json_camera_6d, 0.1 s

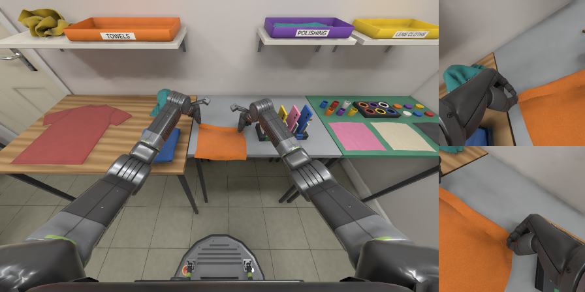R 107 -86 774, -21 69 69, 0 -71 71, 0, tips 14 41 124, 17 50 125, 6 45 63, -10 43 56, -22 42 51. L -105 -130 769, 17 62 77, 0 78 -63, 0, tips 16 -38 123, 17 -53 124, 6 -45 63, -10 -43 56, -22 -42 51. Base. Head 0 47. Camera 564, 0 -63 -78
{"right": {"position": [0.107, -0.086, 0.774], "rotation": [-0.979, -0.144, -0.147, -0.002, -0.708, 0.706], "gripper": 0.000, "thumb": [0.014, 0.041, 0.124], "index": [0.017, 0.050, 0.125], "middle": [0.006, 0.045, 0.063], "ring": [-0.010, 0.043, 0.056], "little": [-0.022, 0.042, 0.051]}, "left": {"position": [-0.105, -0.130, 0.769], "rotation": [0.985, -0.111, -0.133, 0.003, 0.779, -0.627], "gripper": 0.000, "thumb": [0.016, -0.038, 0.123], "index": [0.017, -0.053, 0.124], "middle": [0.006, -0.045, 0.063], "ring": [-0.010, -0.043, 0.056], "little": [-0.022, -0.042, 0.051]}, "base": [0.000, 0.000, 0.000], "head": [-0.001, 0.822]}

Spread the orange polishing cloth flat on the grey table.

{"right": {"position": [0.109, -0.090, 0.780], "rotation": [-0.979, -0.144, -0.145, 0.000, -0.709, 0.705], "gripper": 0.000, "thumb": [0.016, 0.054, 0.120], "index": [0.019, 0.040, 0.121], "middle": [0.006, 0.045, 0.063], "ring": [-0.010, 0.043, 0.057], "little": [-0.022, 0.042, 0.051]}, "left": {"position": [-0.105, -0.130, 0.770], "rotation": [0.985, -0.111, -0.133, 0.003, 0.779, -0.627], "gripper": 0.000, "thumb": [0.016, -0.047, 0.120], "index": [0.018, -0.045, 0.121], "middle": [0.006, -0.045, 0.063], "ring": [-0.010, -0.042, 0.056], "little": [-0.022, -0.042, 0.051]}, "base": [0.000, 0.000, 0.000], "head": [-0.001, 0.822]}
